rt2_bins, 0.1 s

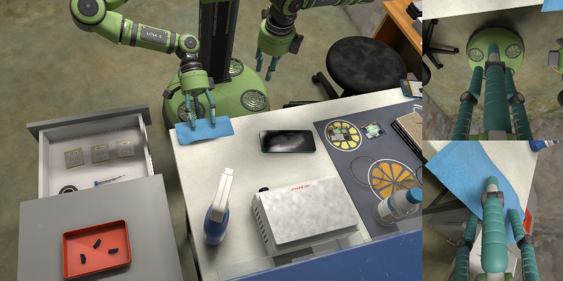R 502 -222 263, 90 0 -43, 43 0 90, 54. L 458 -35 396, 0 2 -100, 36 -93 -2, 32. Camera 1010 -369 1051, -48 17 -86, 25 97 5

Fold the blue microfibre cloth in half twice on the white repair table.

0 127 128 130 128 128 128 143 128 128 128 128 128 128 174
